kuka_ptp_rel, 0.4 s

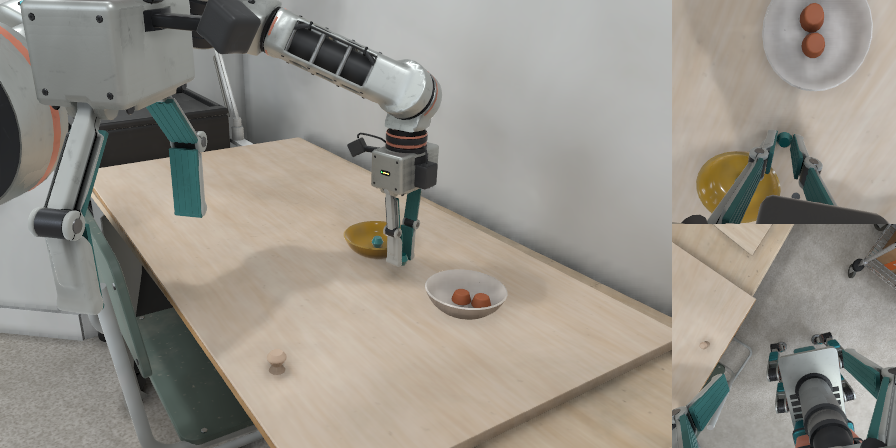R joints 138 0 -88 93 -92 110 -122, 412 78 316, 0 0 -100, 0 -100 0, 144. L joints -28 110 21 84 131 -81 -5, 537 645 63, 0 0 -100, -50 -87 0, 21. Torso joints 173. Camera 638 -291 521, -20 89 -40, 97 22 1

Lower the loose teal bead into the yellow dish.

R: PTP_REL {A1 -0.01, A2 -0.02, A3 -0.04, A4 -0.08, A5 0.00, A6 0.02, A7 -0.08}
R: GRIP(144.0)
L: PTP_REL {A1 6.82, A2 -4.73, A3 -2.23, A4 -5.87, A5 1.05, A6 -8.05, A7 -5.06}
L: GRIP(18.2)
